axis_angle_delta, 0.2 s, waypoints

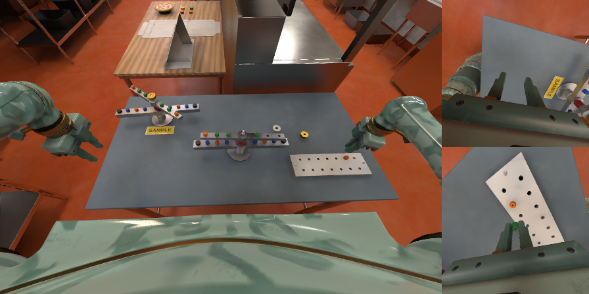R 399 -526 90, 0 -1 -100, -94 34 -1, 15. L 350 396 187, 0 -2 -100, 100 1 0, 39. Base. Camera 102 -2 617, 51 -1 -86, -3 -100 0

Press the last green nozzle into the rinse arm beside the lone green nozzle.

right position: 0.7 5.2 1.7; rotation: 0.98 0.12 -0.19 0.7; gripper: 0.0
left position: 0.0 0.0 0.0; rotation: 0.95 0.28 -0.10 0.7
base: 0.0 0.0 0.0
